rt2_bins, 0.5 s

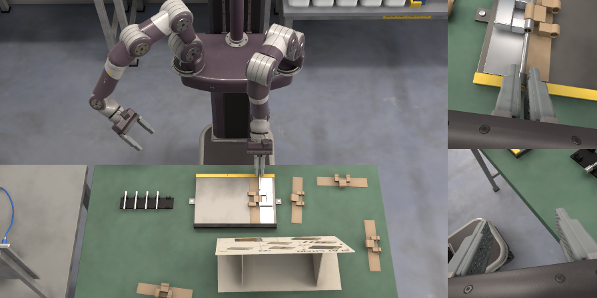R 337 -351 105, 37 67 -64, 88 -48 0, 77. L 444 82 41, 72 0 -70, -1 -100 -1, 11. Base. Camera 1378 -12 1775, -51 -2 -86, -1 100 -2

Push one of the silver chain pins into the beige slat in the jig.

0 128 128 128 128 128 128 47 137 128 126 128 128 126 255 128 128 128
